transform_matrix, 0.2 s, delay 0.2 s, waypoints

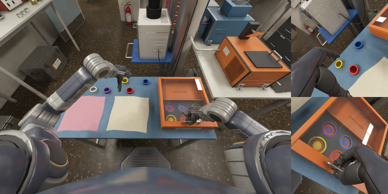R 290 -243 101, -34 0 -94, 94 -1 -34, 0, tips 16 41 124, 28 51 125, 5 50 123, -10 40 62, -21 40 56. L 497 124 194, 0 0 -100, -96 27 0, 96, tips 15 12 123, 23 -106 124, 6 -106 125, -10 -40 66, -22 -39 60. Base. Head 0 58. Camera 102 -2 663, 53 0 -85, 0 -100 0
right matrix: 0.008 0.939 -0.343 0.290 1.000 -0.008 0.001 -0.243 -0.001 -0.343 -0.939 0.101; gripper: 0.000; thumb: 0.016 0.041 0.124; index: 0.028 0.051 0.125; middle: 0.005 0.050 0.123; ring: -0.010 0.040 0.062; little: -0.021 0.040 0.056
left matrix: -0.266 -0.964 -0.001 0.497 -0.964 0.266 0.000 0.124 0.000 0.001 -1.000 0.194; gripper: 0.096; thumb: 0.015 0.012 0.123; index: 0.023 -0.106 0.124; middle: 0.006 -0.106 0.125; ring: -0.010 -0.040 0.066; little: -0.022 -0.039 0.060
base: 0.000 0.000 0.000
head: 0.001 1.011

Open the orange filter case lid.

right matrix: 0.003 0.941 -0.339 0.294 1.000 -0.003 0.001 -0.242 0.000 -0.339 -0.941 0.123; thumb: 0.018 0.067 0.111; index: 0.020 0.037 0.119; middle: 0.005 0.043 0.119; ring: -0.010 0.040 0.059; little: -0.021 0.040 0.055
left matrix: -0.266 -0.964 -0.001 0.497 -0.964 0.266 0.000 0.125 0.000 0.001 -1.000 0.194; middle: 0.005 -0.106 0.125
